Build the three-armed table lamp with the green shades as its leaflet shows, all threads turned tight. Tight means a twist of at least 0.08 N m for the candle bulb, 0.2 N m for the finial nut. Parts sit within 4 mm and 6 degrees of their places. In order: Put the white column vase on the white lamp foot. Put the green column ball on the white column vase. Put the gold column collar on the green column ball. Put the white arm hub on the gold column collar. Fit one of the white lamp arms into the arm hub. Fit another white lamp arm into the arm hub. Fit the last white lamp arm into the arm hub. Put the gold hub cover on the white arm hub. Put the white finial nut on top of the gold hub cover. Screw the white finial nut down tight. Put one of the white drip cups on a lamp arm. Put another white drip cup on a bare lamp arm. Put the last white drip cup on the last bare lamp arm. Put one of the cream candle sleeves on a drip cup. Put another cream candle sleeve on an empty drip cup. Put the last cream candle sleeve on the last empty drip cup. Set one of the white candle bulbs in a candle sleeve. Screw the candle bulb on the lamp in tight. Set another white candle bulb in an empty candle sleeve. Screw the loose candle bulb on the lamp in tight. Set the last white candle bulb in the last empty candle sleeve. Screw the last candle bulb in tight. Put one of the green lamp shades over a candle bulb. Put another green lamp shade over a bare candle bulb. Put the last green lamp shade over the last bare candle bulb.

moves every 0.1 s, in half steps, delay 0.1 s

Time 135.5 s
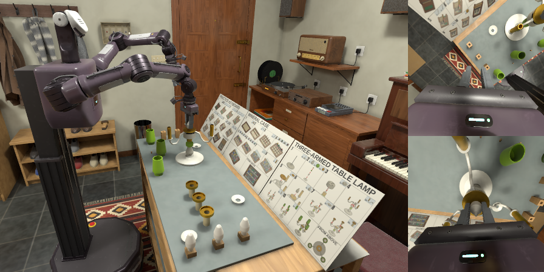C524 R477623557499600500462500593026e430539500 L453586638519598491461500408022e365523648

R497502498500606500500e498504509
R497502498500606500500e498504509
R497502498498604499500e496502512
R497502498498604499500e496502512
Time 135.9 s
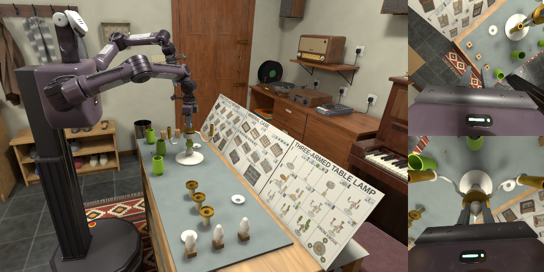C524 R477623557500600500541500591026e430539500 L453586638519598491461499408022e366523648

R497502498500606500500e497502510
R497502498500606500500e497502510
R497500498500604500500e497502510
R497500498500604500500e497502510
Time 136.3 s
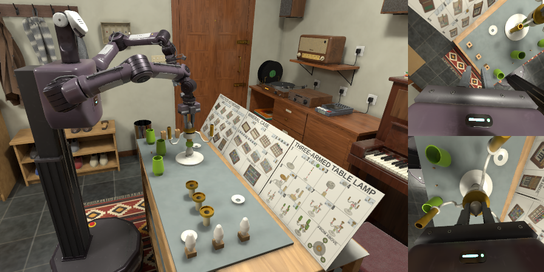C524 R477624557500600500594500534026e430539500 L453586638519598491461499408022e366523648

R497500498500606500500e498504509
R497500498500606500500e497502510
R497500498500606500500e497502510
R497500498500604500500e497502510
